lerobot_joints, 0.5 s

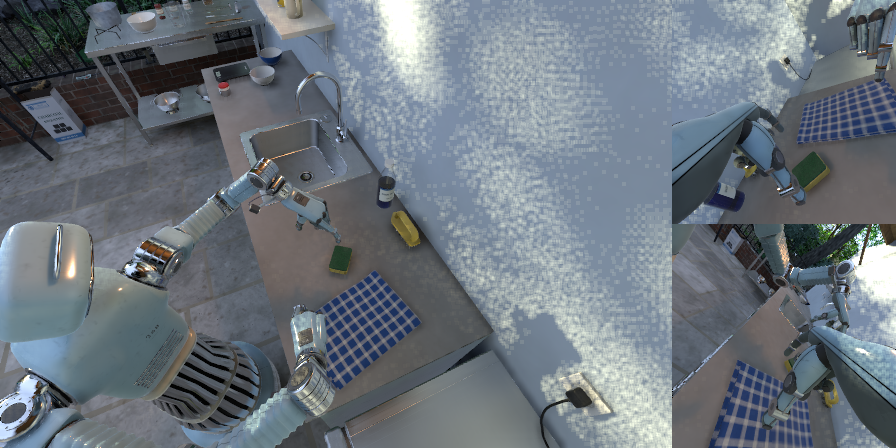R joints 86 15 -49 62 113 -80 -75, 461 204 1065, 16 13 -98, -64 77 0, 73, tips 16 23 127, 16 155 127, 7 69 81, -9 63 72, -20 61 63. L joints -14 63 60 120 80 -87 3, 362 478 1106, 0 0 -100, -100 0 0, 73, tips 16 -23 126, 16 -155 127, 7 -69 82, -10 -63 72, -21 -61 63. Torso joints 399. Camera 647 8 1885, -25 54 -80, 92 38 -3
{"right_j1.pos": 86.1, "right_j2.pos": 15.0, "right_j3.pos": -49.4, "right_j4.pos": 61.6, "right_j5.pos": 112.7, "right_j6.pos": -80.4, "right_j7.pos": -74.9, "right_grip.pos": 67, "right_thumb_x.pos": 16.2, "right_thumb_y.pos": 22.8, "right_thumb_z.pos": 126.6, "right_index_x.pos": 16.2, "right_index_y.pos": 155.4, "right_index_z.pos": 127.2, "right_middle_x.pos": 7.3, "right_middle_y.pos": 69.0, "right_middle_z.pos": 81.3, "right_ring_x.pos": -9.5, "right_ring_y.pos": 62.8, "right_ring_z.pos": 72.1, "right_little_x.pos": -20.4, "right_little_y.pos": 60.6, "right_little_z.pos": 62.7, "left_j1.pos": -14.3, "left_j2.pos": 63.0, "left_j3.pos": 59.9, "left_j4.pos": 119.5, "left_j5.pos": 80.2, "left_j6.pos": -87.3, "left_j7.pos": 3.4, "left_grip.pos": 67, "left_thumb_x.pos": 16.1, "left_thumb_y.pos": -23.0, "left_thumb_z.pos": 126.4, "left_index_x.pos": 16.2, "left_index_y.pos": -155.4, "left_index_z.pos": 127.2, "left_middle_x.pos": 6.8, "left_middle_y.pos": -69.2, "left_middle_z.pos": 81.5, "left_ring_x.pos": -9.6, "left_ring_y.pos": -63.0, "left_ring_z.pos": 71.6, "left_little_x.pos": -20.9, "left_little_y.pos": -60.8, "left_little_z.pos": 62.7, "t1.pos": 399.3}

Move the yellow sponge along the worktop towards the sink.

{"right_j1.pos": 86.2, "right_j2.pos": 15.0, "right_j3.pos": -49.4, "right_j4.pos": 61.6, "right_j5.pos": 112.7, "right_j6.pos": -80.4, "right_j7.pos": -74.9, "right_grip.pos": 67, "right_thumb_x.pos": 16.0, "right_thumb_y.pos": 22.8, "right_thumb_z.pos": 125.8, "right_index_x.pos": 15.7, "right_index_y.pos": 155.3, "right_index_z.pos": 127.2, "right_middle_x.pos": 7.3, "right_middle_y.pos": 68.9, "right_middle_z.pos": 81.2, "right_ring_x.pos": -9.7, "right_ring_y.pos": 62.8, "right_ring_z.pos": 71.9, "right_little_x.pos": -19.9, "right_little_y.pos": 60.7, "right_little_z.pos": 63.5, "left_j1.pos": -12.9, "left_j2.pos": 58.2, "left_j3.pos": 47.4, "left_j4.pos": 116.7, "left_j5.pos": 68.5, "left_j6.pos": -77.7, "left_j7.pos": 3.0, "left_grip.pos": 54, "left_thumb_x.pos": 16.2, "left_thumb_y.pos": -32.7, "left_thumb_z.pos": 127.6, "left_index_x.pos": 16.2, "left_index_y.pos": -144.5, "left_index_z.pos": 127.1, "left_middle_x.pos": 6.8, "left_middle_y.pos": -69.2, "left_middle_z.pos": 81.4, "left_ring_x.pos": -9.8, "left_ring_y.pos": -63.1, "left_ring_z.pos": 71.3, "left_little_x.pos": -20.5, "left_little_y.pos": -60.7, "left_little_z.pos": 63.2, "t1.pos": 399.3}
